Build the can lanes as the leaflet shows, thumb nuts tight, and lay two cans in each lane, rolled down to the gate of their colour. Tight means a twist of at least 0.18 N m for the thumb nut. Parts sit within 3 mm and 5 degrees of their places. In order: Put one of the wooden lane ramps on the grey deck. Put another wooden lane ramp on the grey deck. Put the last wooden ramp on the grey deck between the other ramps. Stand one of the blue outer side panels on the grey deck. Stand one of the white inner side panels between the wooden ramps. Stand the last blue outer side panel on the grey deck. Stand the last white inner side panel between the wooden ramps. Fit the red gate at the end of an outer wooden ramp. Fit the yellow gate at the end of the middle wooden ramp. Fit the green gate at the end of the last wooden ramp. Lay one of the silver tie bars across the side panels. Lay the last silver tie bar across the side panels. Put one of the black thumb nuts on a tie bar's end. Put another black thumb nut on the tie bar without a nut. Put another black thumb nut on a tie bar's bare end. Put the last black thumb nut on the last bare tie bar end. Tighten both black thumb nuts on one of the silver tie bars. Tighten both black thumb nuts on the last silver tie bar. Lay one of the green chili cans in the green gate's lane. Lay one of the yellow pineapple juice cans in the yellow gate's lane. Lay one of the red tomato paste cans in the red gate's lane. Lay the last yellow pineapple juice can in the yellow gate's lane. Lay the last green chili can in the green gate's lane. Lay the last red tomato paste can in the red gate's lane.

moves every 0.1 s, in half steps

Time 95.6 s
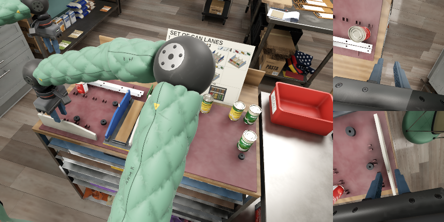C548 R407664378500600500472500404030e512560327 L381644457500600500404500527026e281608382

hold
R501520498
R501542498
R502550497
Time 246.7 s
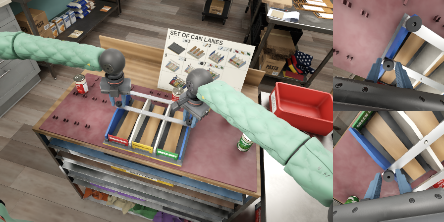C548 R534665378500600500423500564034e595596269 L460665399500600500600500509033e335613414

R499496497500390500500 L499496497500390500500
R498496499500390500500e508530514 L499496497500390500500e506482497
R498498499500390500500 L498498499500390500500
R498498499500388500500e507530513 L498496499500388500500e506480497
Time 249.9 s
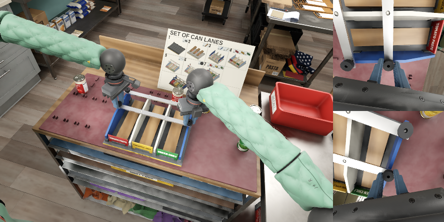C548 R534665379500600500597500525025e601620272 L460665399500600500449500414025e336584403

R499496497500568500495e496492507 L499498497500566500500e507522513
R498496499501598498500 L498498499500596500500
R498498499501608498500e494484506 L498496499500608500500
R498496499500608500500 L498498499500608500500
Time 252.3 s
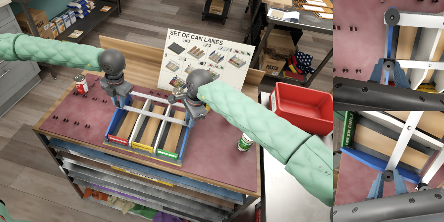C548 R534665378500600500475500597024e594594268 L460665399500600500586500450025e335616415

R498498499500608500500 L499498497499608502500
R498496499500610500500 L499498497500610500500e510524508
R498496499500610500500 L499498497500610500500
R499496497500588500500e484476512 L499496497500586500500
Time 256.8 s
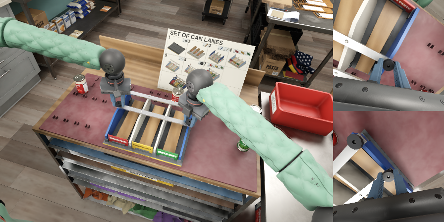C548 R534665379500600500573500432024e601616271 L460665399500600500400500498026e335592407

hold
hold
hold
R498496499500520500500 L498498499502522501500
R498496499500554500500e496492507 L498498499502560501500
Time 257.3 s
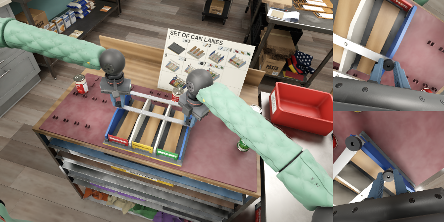C548 R534665379500600500565500424024e601616272 L460665399500600500400500510025e335593407

R499496497500578500500 L499498497500588500500
R499496497500586500500e494486506 L499498497500598500500
R499496497500588500500 L499498497500598500500
R499496497500588500500 L499498497500598500500e509526512
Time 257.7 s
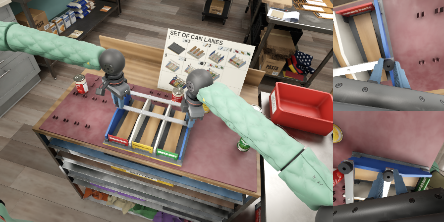C548 R534665379500600500508500400024e600612271 L460665399500600500431500572025e334599409

R499496497500588500500 L499498497500598500500
R499496497500586500500e493486508 L501498498500596500500
R499496497500590500500 L501498498500600500500
R499496497500590500500 L501498498500600500500e508524511
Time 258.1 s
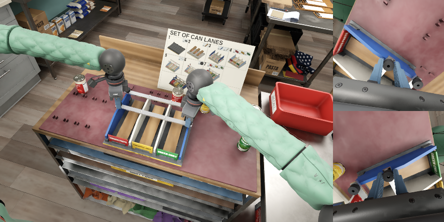C548 R534665379500600500447500415024e599609270 L460665399500600500495500600025e334604411

R499496497500590500500 L499498497500600500500
R499496497500588500500e492486510 L499498497500600500500
R498496499500588500500 L499498497500600500500
R498496499500588500500 L499498497500598500500e509524509
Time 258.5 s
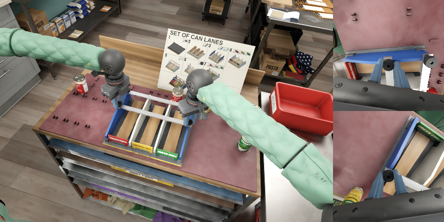C548 R534665379500600500406500465024e598605270 L460665399500600500563500578025e334608412

R499496497500588500500e491482509 L499498497500598500500
R499496497500588500500 L500498496500598500500
R499496497500590500500 L499498497500594500500
R499496497500586500500 L499498497500578500500e510520508
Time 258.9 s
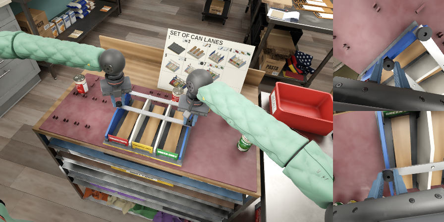C548 R534665379500600500404500528024e597601269 L460665399500600500598500521025e335612414

R499496497500584500500 L499498497500564500500
R498496499500576500500e491486511 L499498497500550500500
R498496499500562500500 L499498497500532500500
R498496499500552500500 L499498497500516500500
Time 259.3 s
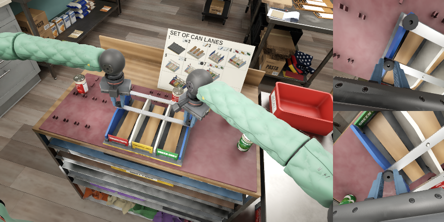C548 R534665378500600500429500570024e596597269 L460665399500600500600500490023e335614414

R498496499500536500500
R499496497500518500500
hold
hold
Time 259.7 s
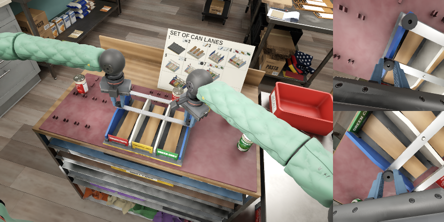C548 R534665378500600500437500578024e595597268 L460665399500600500599500489023e335614414

L499498497500534500500
L499498497500560500500e509514505
L499498497500548500500
L499498497500520500500
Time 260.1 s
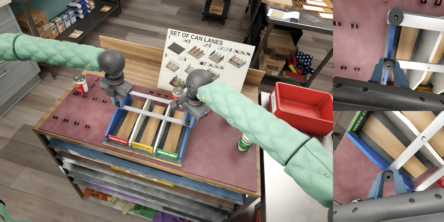C548 R534665378500600500437500578024e595597268 L460665399500600500593500463023e335615414

hold
hold
R498496499500502500517 L499498497500504500517
hold
hold
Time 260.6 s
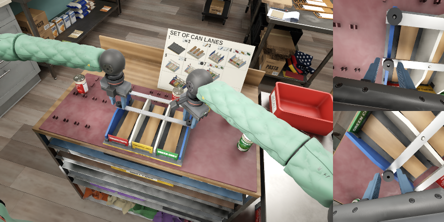C548 R534665379500600500438500578041e595597269 L460665399500600500592500461040e335616414

hold
R499498497 L498496499500500500500
hold
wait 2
R499474497e493490508 L499472497
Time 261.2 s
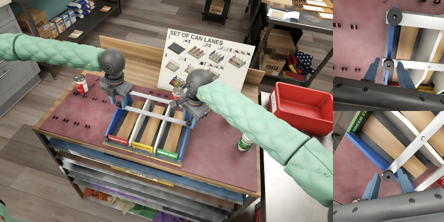C548 R534665378500600500438500579041e595597269 L460665399500600500592500461040e335616414

R502450497501498498500 L497448501
R517442494507492492500 L483432511500496500500
R539454487513484484535 L463432525500494500500
R571474480526472473500 L437440547500490500500e445494483
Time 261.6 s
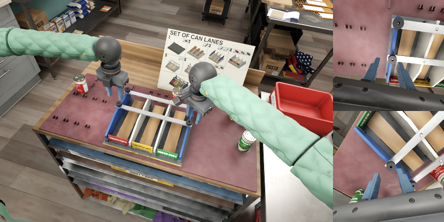C548 R538656378505600505433500575041e595593264 L456653402500600500593500463040e331612412

R596492476537462466500 L419454563500486500500e432502478
R611504473546456462500 L418464565500484500500e432510478
R618510472551454462500e539570359 L427472558500486500500e442514481
R610510472552456467500e531576353 L448482540502490501500
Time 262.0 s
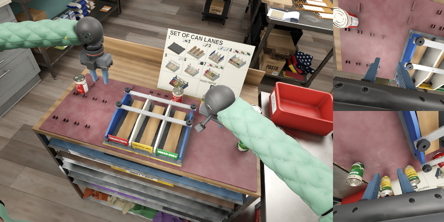C548 R560656373523589540414499551049e603602237 L440645415501600499596499473040e316613407

R604510473554456473500e524594349 L465488526501494503500
R596508476555458480500e515608353 L483492514
R591508475554460484500e503610362 L493496505500498500500
R583508475551462487500e493596382 L497498501
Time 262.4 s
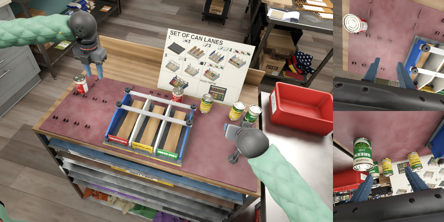C548 R581658368516562577402499522076e607623205 L435644419500600500597500476040e311613405

R573508476546464491500e487578404
R560506478541470496500e486556430
R544502483530480499500
R524500490519488499500
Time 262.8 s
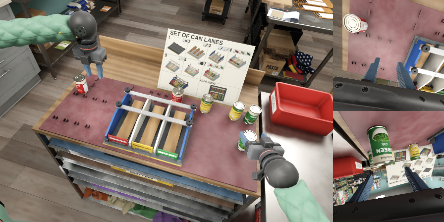C548 R593660365502539592400500502076e604636187 L435644419500600500597500476040e311613405

R509500496
hold
hold
hold
hold
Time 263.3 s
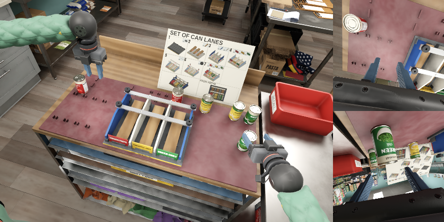C548 R596660364498535594400500498076e604637186 L435644419500600500597500476040e312613405

hold
R496496500 L496498500
R495496502
hold
L496498500
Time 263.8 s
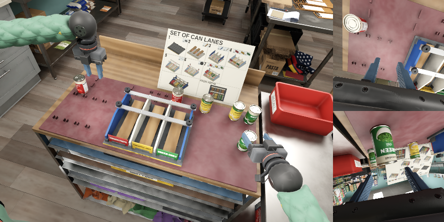C548 R596660364498535594400500498076e604637186 L435644419500600500597500476040e311613405

hold
R498498499
R497518505
R495544513
R497558519
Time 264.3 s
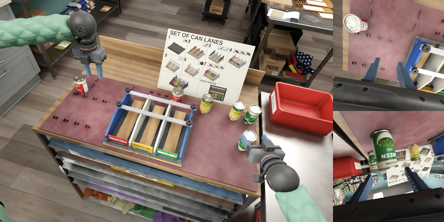C548 R595665365498535594400500498076e605637188 L434644419500600500597500476040e311613405

R497562519502500501500
R497554514
R496544511
R497524505
